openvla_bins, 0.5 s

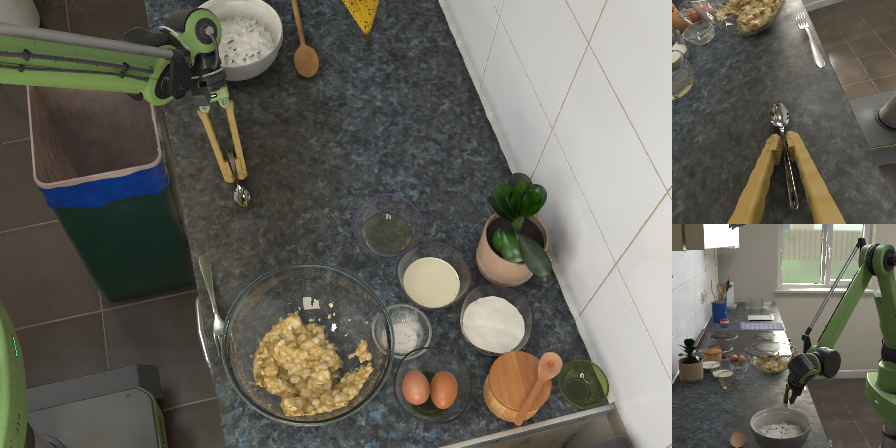R -183 -94 1446, 23 90 37, -96 28 -9, 4. Camera 1241, 2 -49 -87

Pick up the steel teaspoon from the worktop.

150 114 69 134 99 122 0
